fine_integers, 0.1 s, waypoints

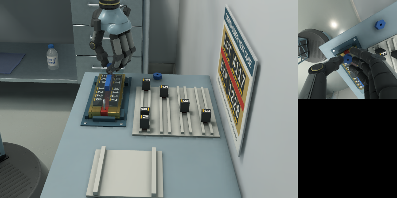R 554 282 75, 0 -1 -100, 99 12 0, 23, tips 0 -23 176, 30 17 177, 0 24 178, -30 16 177. Base. Camera 1296 -446 572, -54 66 -52, 77 64 2
55370,28188,7468,20772,23525,-111,2346,0,-2298,17603,3034,1662,17706,0,2378,17812,-3034,1617,17725,0,0,0

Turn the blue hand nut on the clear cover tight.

55428,28164,7459,20547,23723,-106,896,0,-2186,17502,3034,1897,17806,0,2085,17710,-3034,1650,17751,99,1,5
